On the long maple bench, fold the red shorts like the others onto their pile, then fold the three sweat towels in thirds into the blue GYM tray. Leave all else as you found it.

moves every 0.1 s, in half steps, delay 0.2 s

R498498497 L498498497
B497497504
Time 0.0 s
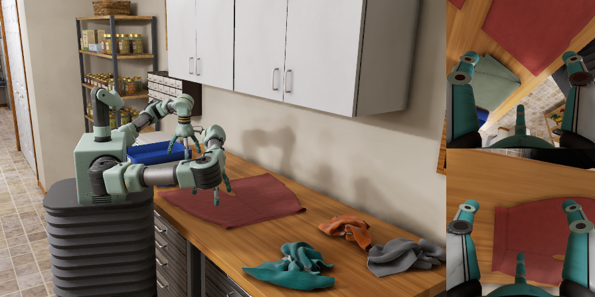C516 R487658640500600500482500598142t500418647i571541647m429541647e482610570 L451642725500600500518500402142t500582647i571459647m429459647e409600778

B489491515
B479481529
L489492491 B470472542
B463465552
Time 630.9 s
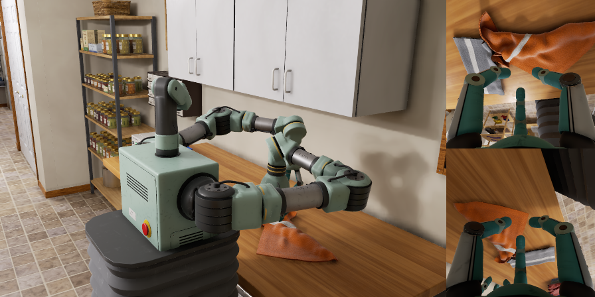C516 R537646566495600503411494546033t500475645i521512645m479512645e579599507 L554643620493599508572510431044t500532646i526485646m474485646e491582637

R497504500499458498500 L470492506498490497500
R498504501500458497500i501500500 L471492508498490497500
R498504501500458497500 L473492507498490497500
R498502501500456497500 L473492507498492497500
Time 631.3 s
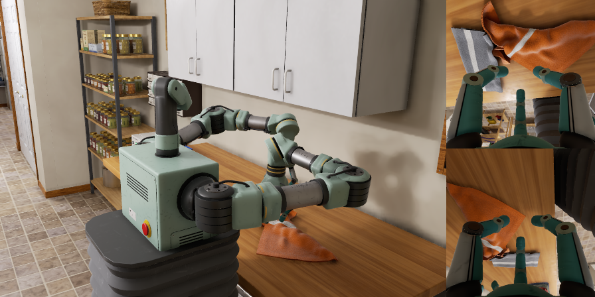C516 R537647566496600502403496523044t500470647i525515647m474515646e578597508 L550642621494600505576508435049t500533647i528484646m472484647e485583642

R498502501498456497500 L473492507498492497500
R498504501498458497500 L473492507498490497500
R498504501500458497500 L473492507495490496500
R500504500500458497500 L475494506495490496500
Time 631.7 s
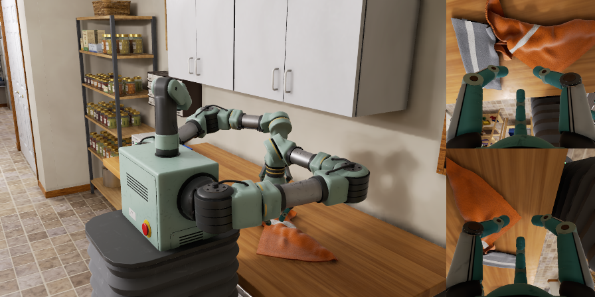C516 R537648567498600501400498491044t500470647i526515647m474515646e578594509 L544641623497600503580504440049t500533647i528484646m472484647e480583646

R500502500500458497500 L475494506498490497500
R498504501499458498500 L475494506498490497500
R498504501499458498500 L476494504499490498500
R498504501500456500500 L476494504500490500500
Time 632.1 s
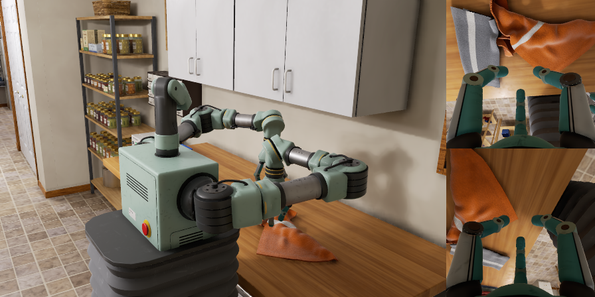C516 R537649567499600500407500464044t500470647i526515647m474515646e577592510 L540640624499600501584501445049t500533647i528484646m472484647e474584649

R498504501502456499500 L476492504500490500500
R498504501502458499500 L475492506500490500500
R498506501500458500500 L475492506500488500500
R498506501500458500500 L475494506500488500500
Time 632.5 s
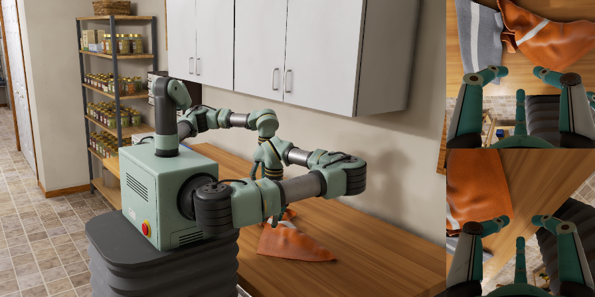C516 R537651568500600500421500439044t500470647i526515647m474515646e577591510 L535640626500600500587500451049t500533647i528484646m472484647e470584651

R500506503500458500500 L475494506500488500500
R500506503500458500500 L476494504500490500500
R500506503500458500500 L476494504500490500500
R498506501500458500500 L476494504500490500500
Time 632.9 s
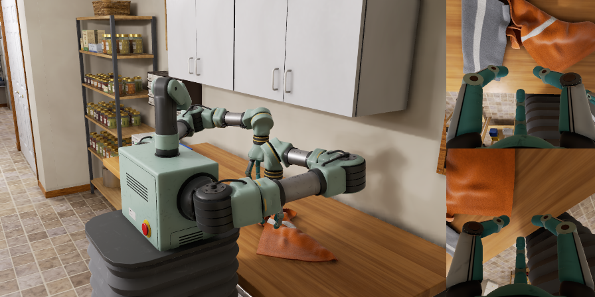C516 R537652569500600500441500420044t500470647i526515647m474515646e576589511 L531639627500600500591500458049t500533647i528484646m472484647e465585653

R498506501500458500500 L477494506500488500500
R498506501500456500500 L478494503500488500500
R500506503500456500500 L478494503500488500500
R500506503501458502500 L478494503501490502500
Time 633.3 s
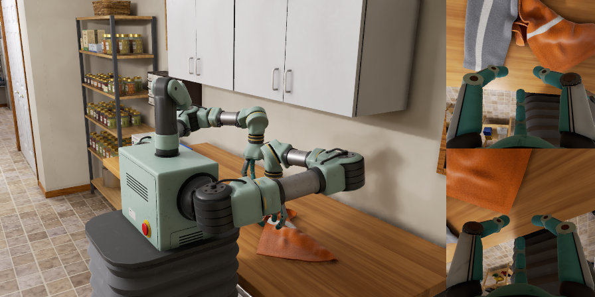C516 R537654570500600500462500408044t500470647i526515647m474515646e576588512 L527638629500600500593500463049t500533647i528484646m472484647e461585655

R500506503501458502500 L480496502501490502500
R500506503502458499500 L481496501500490500500
R500506503502458499500 L483496500500488500500
R498508501500458500500 L483496500500488500500
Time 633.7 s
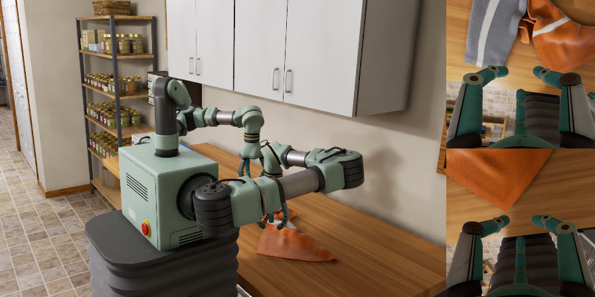C516 R537655571499600500493500400044t500470647i526515647m474515646e576588513 L523638630500600500596500471049t500533647i528484646m472484647e457585656

R498508501500458500500 L484496499500488500500
R498506501500460500500 L487496499500490500500
R498502501500472500500 L491496497
hold
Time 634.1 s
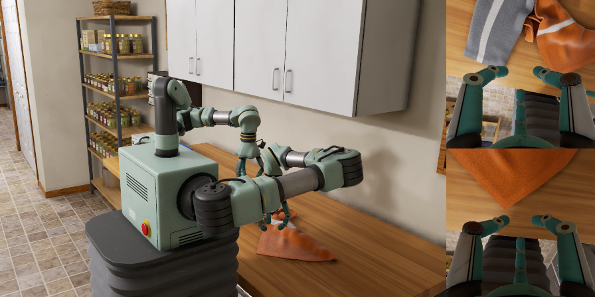C516 R537657572500600500521500402044t500470647i526515647m474515646e575587514 L519638631500600500598500479049t500533647i528484646m472484647e454585657

hold
R499498496
hold
hold
L499498498
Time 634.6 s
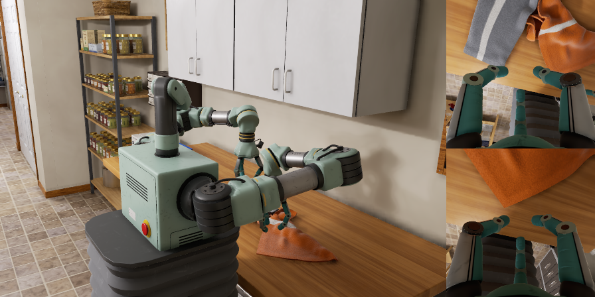C516 R537658572500600500533500405044t500470647i526515647m474515646e575586515 L518637631500600500598500481049t500533647i528484646m472484647e453585657

R499498496
R501498494
hold
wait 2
R499500498500484500500 L495496496500496500500
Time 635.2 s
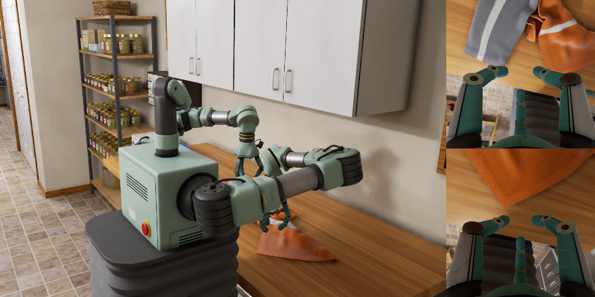C516 R537658572500600500532500405044t500470647i526515647m474515646e575586514 L518638631500600500598500481049t500533647i528484646m472484647e453585657

R498504501500468500500 L489496495500492500500
R498508504500458500500 L486498498500488500500
R498508504502458499500 L486498498500488500500
R498508504502458499500 L486498498500488500500
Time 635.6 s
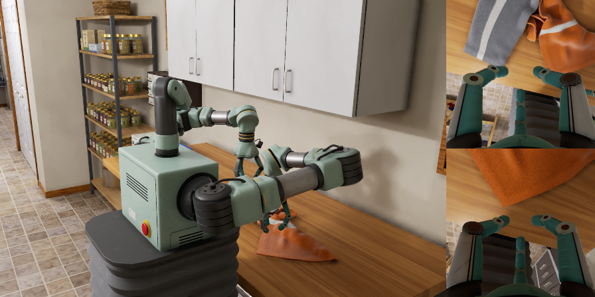C516 R537658572500600499541500409044t500470647i526515647m474515646e575586515 L518637631500600500599500483049t500533647i528484646m472484647e453586657

R500508503500458500500 L486496498500490500500
R500508503501458502500 L488498496500490500500
R498508501501458502500 L488498496500488500500
R497508502500456500500 L488498496500488500500
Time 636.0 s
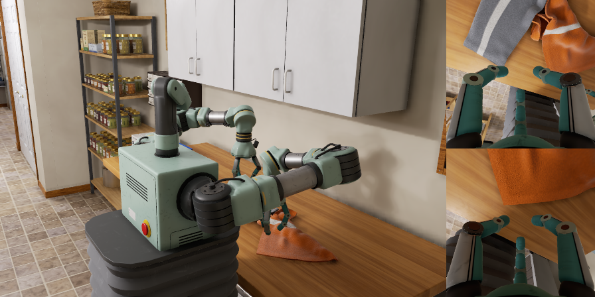C516 R537660574500600500565500424044t500470647i526515647m474515646e574586516 L515637631500600500600500491049t500533647i528484646m472484647e451586658

R498508504500456500500 L488496496500490500500
R498508504500458500500 L488496496500490500500
R498510504500458500500 L491496497500490500500
R498510504500458500500 L491498497501488502500
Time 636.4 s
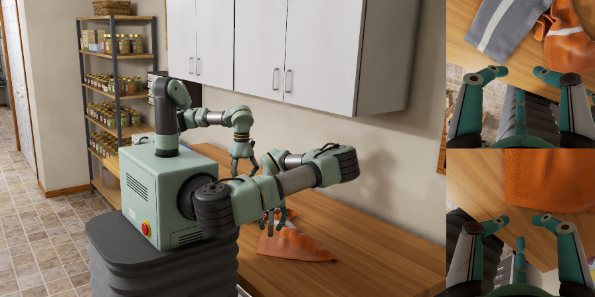C516 R537662575500600500584500445044t500470647i526515647m474515646e573585517 L513638631500600500600500498049t500533647i528484646m472484647e449587659

R500510503500458500500 L492498496501488502500
R498508501500458500500 L492498496500488500500
R498508501502456499500 L492496496500490500500
R497508502502456499500 L492496496500490500500
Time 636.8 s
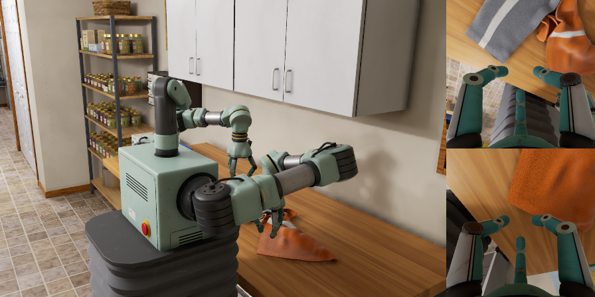C516 R537665576500600499595500470044t500470647i526515647m474515646e572585519 L511638631500600500600500506049t500533647i528484646m472484647e448587659

R498510504500458500500 L492496496500490500500
R500510503500458500500 L495496496502488499500
R500510503502458499500 L495498496502488499500
R498510501502458499500 L495498496500488500500
